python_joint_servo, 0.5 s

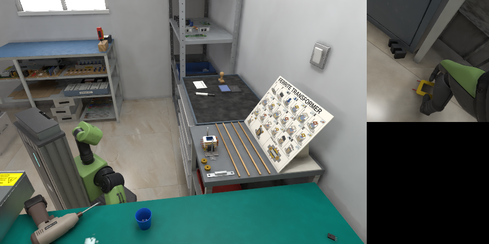R joints -27 40 100 -49 67, 331 -437 18, 2 -2 -100, 76 -65 3, 24, tips 15 19 107, 17 72 107, 6 44 67, -9 35 65. Torso joints 27. Base. Camera -349 -1023 1519, 65 54 -54, 63 -77 -1
arm.servo_j([-0.474, 0.705, 1.746, -0.857, 1.171])
arm.gripper.move(0.024)
arm.move_thumb(0.015, 0.019, 0.107)
arm.move_index(0.017, 0.072, 0.107)
arm.move_middle(0.006, 0.044, 0.067)
arm.move_ring(-0.009, 0.035, 0.065)
torso.move(0.027)
base.move(0.000, 0.000, 0.000)

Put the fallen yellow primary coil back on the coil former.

arm.servo_j([-0.454, 0.676, 1.672, -0.792, 1.142])
arm.gripper.move(0.021)
arm.move_thumb(0.015, 0.020, 0.106)
arm.move_index(0.017, 0.069, 0.106)
arm.move_ring(-0.010, 0.035, 0.064)
